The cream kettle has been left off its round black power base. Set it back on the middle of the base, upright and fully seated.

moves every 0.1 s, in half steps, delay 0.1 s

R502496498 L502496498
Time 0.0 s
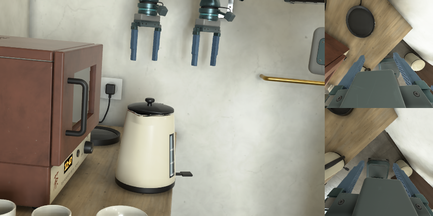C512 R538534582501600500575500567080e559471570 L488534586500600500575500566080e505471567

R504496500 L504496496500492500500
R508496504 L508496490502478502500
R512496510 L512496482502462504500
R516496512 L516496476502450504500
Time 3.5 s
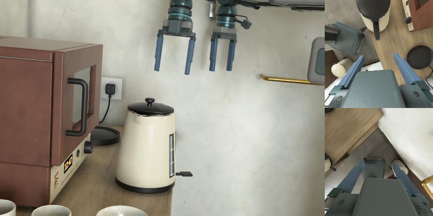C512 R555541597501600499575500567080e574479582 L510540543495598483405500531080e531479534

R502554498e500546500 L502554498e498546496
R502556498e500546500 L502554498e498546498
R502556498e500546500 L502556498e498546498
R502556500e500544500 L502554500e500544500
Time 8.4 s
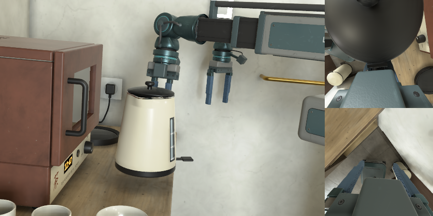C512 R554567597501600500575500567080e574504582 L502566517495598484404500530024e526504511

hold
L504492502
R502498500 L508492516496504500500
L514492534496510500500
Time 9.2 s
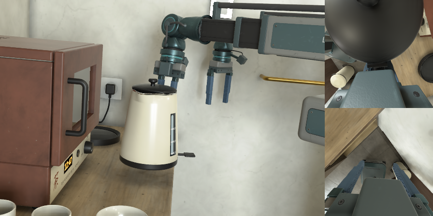C512 R555567597501600500575500567080e574504582 L507566534492598484411500545024e530504526

L512492622498534502500
L502492622498538502500
L484492618498540500500
L466492614498542500500
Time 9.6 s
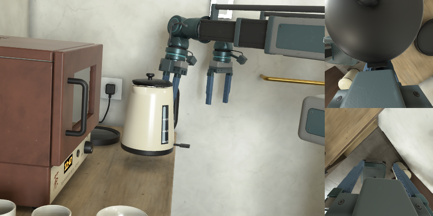C512 R555567597501600500575500567080e574504582 L507566560488598486427501568024e530504549

L445492607498542502500
L431492597498542502500
L413492583498540502500
L403492569500538502500
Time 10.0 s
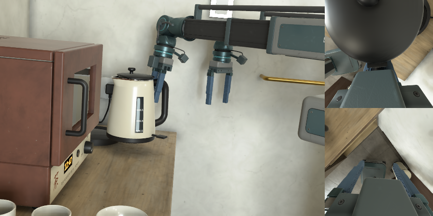C512 R555567597501600499575500567080e574504582 L493566582485598491451501587024e518504567

L403490553498534502500
L411490541498530504500
L424490527498522504500
L438490519500516504500
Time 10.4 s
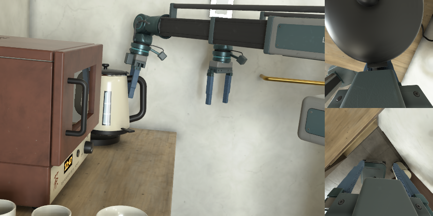C512 R554567597501600499575500567080e574504582 L474566592484599494472501596024e500504575

L458490511500510502500
L474488506498508504500
L490488502498504504500
L498488500
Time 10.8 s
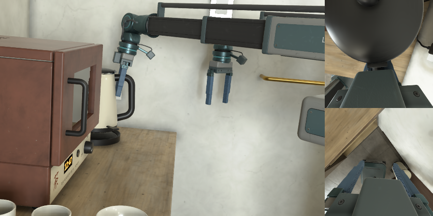C512 R554567597501600499575500567080e574504582 L467566594483598495479501598024e494504577

L502490498502498504500
hold
L502490498500500504500
R502498498
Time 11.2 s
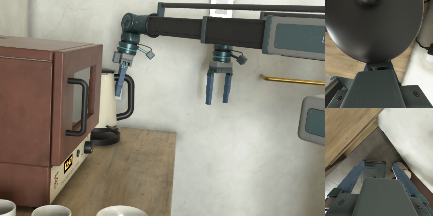C512 R555567597501600499575500567080e574504582 L467566594483598496478500598024e494504577

R502506498e498512502 L502500498e502512500
R502522498e498526502 L502514498500500504500e502526500
R502532498e498538502 L502526498e502538500
R502530500e498534502 L502522500e502534502
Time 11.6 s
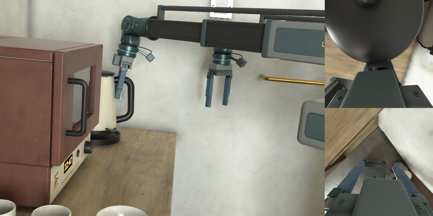C512 R554571597501600499575500567080e574508582 L467570593483598496478500598024e494508576

R504516498e498520502 L502508500e498520502
R504502498e500508502 Le498508502
Re498502502
L502492498
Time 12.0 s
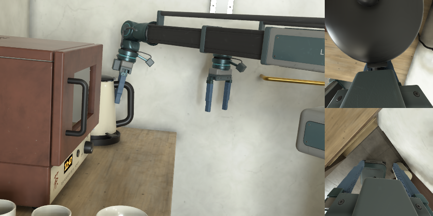C512 R555573597501600499575500567080e574510582 L467573594483598496478500598024e494510577

hold
L502498498500500500521
hold
L502496498500500502500
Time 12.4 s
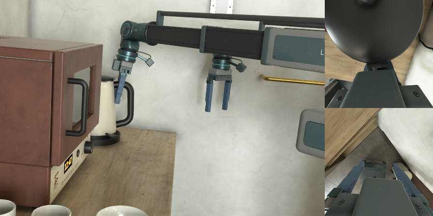C512 R555574597501600500575500567080e574511582 L467573594484599496478500598024e493511577

R500498500 L502496498
hold
hold
L502496500500500500518
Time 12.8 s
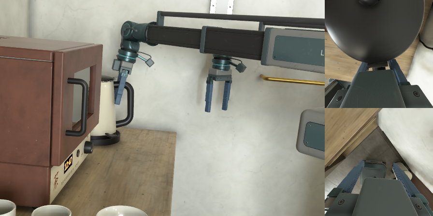C512 R555574597501600499575500567080e574511582 L467573593483598496478500598045e494511576

L516496502
L536496508500500500510
L560496511
L576496515
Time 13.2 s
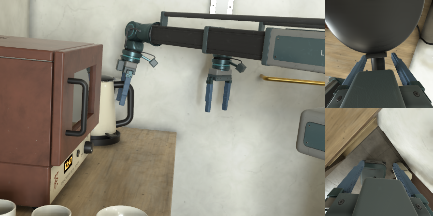C512 R555574597501600499575500567080e574511582 L473573595483598496478500598069e500511578

L586496517
L586496517
L578496515
L566496511
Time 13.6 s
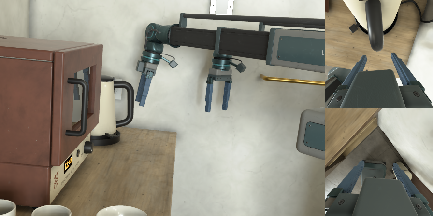C512 R555574597501600500575500567080e574511582 L491573599483598496478500598069e516511580

L548496509
L534496506
L518496502
L508496500
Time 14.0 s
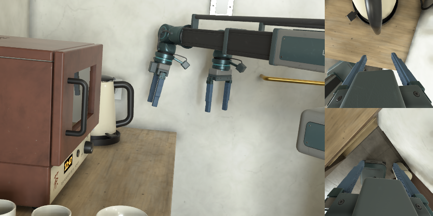C512 R555574597501600499575500567080e574511582 L498573600483598496478500598069e523511581

hold
hold
hold
hold
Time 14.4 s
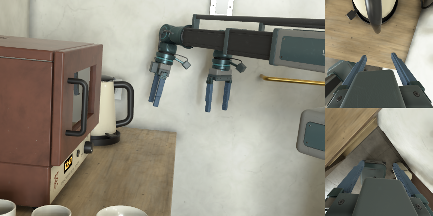C512 R555574597501600499575500567080e574511582 L499573600483598496478500598069e523511581

hold
hold
hold
hold
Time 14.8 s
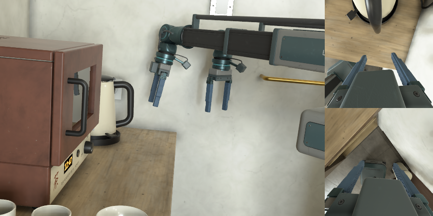C512 R555574597501600499575500567080e574511582 L499573600483598496478500598069e523511581

done
